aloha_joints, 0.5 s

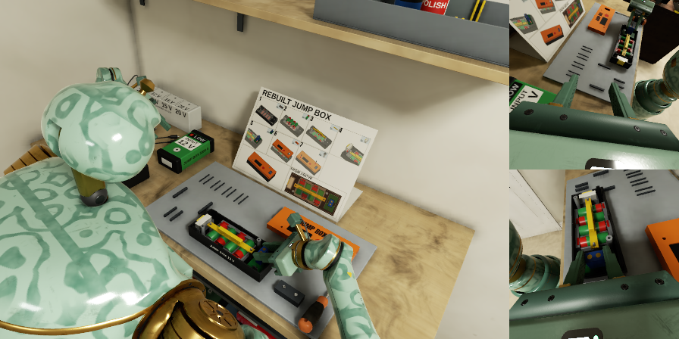R joints 52 45 -55 110 -98 70 -73, 426 -61 70, -10 82 -56, 99 12 0, 31. L joints 34 46 23 93 161 -150 -172, 454 401 201, 25 -77 -58, -95 -30 0, 54. Torso joints 286. Base. Camera -56 -440 804, 59 52 -61, 69 -72 5
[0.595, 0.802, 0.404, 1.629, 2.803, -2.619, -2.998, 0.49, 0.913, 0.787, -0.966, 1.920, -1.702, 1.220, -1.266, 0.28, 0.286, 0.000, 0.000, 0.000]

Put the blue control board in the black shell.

[0.596, 0.802, 0.403, 1.630, 2.802, -2.619, -2.998, 0.49, 0.911, 0.786, -0.970, 1.914, -1.703, 1.220, -1.274, 0.21, 0.286, 0.000, 0.000, 0.000]
